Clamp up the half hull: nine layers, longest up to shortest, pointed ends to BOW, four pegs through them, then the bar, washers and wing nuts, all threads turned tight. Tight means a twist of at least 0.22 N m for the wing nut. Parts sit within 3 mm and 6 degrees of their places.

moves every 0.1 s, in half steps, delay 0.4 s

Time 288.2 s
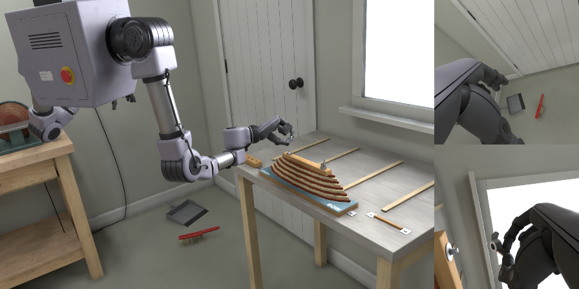C521 R556620557585547477549444567000t514537607i521554609m505545563r488542556l472540551e464600481 L384591649500600501449501414096t515512623i526395624m505394625r484394622l461400604e328587575

R498530501513502500500
R500530500
R500518500
R500506500
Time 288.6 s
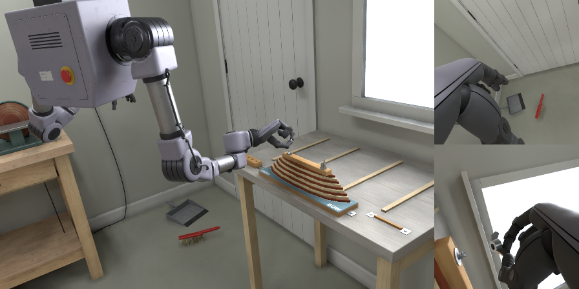C521 R555624557585549482550434556000t514537607i521554609m505545563r488542556l472540551e464600481 L384591649500600501449501414096t515512623i526395624m505394625r484394622l461400604e328587575

R500500500501500502500
hold
R500500500
R500502500
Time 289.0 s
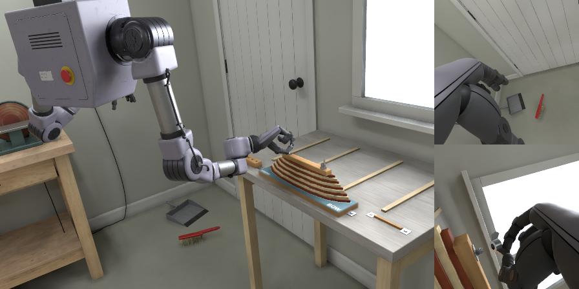C521 R555628557585550483550433555000t514537607i521554609m505545563r488542556l472540551e465600482 L384591649500600501449501414096t515512623i526395624m505394625r484394622l461400604e328587575

R501510502500500497500
R501518502
R500516500
R497510500
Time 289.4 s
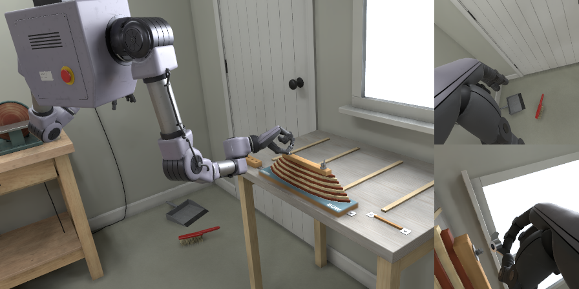C521 R555628557585550483550433555000t514537607i521554609m505545563r488542556l472540551e465600482 L384591649500600501449501414096t515512623i526395624m505394625r484394622l461400604e328587575

R496504501
R494502502
R493502501500500497500
R494502499501500494500
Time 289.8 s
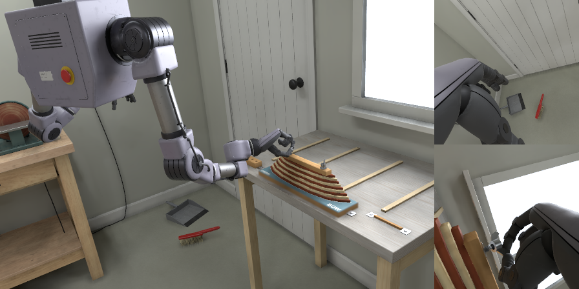C521 R555631557585549483550432555000t514537607i521554609m505545563r488542556l472540551e466600483 L384591649500600501449501414096t515512623i526395624m505394625r484394622l461400604e328587575

R494502499499500486500
R496500501497500474500
R494502499497500467500
R494504499497500464500
